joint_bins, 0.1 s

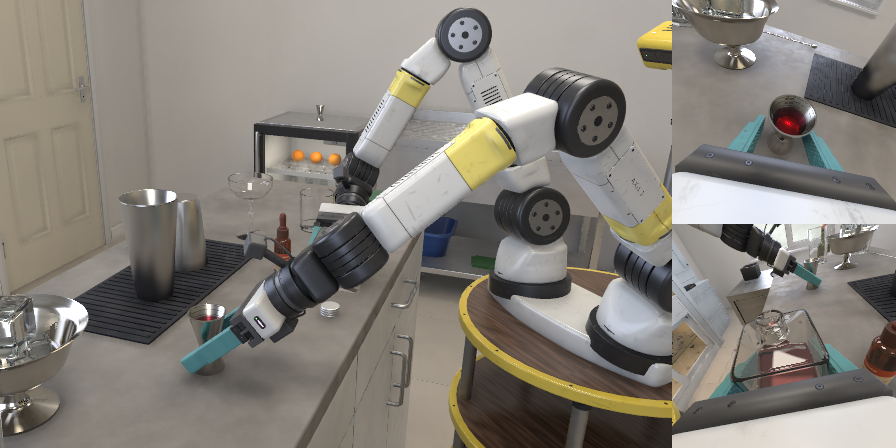R joints 16 17 -18 131 79 63 31, 535 -175 39, 54 71 -44, 80 -61 0, 88. L joints -9 42 -6 84 62 25 93, 833 -9 30, 60 -47 -64, -62 -79 0, 62. Camera 1027 724 476, -45 -83 -33, -88 46 4

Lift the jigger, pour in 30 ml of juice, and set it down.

128 128 128 128 128 128 128 180 128 128 128 128 128 128 128 145
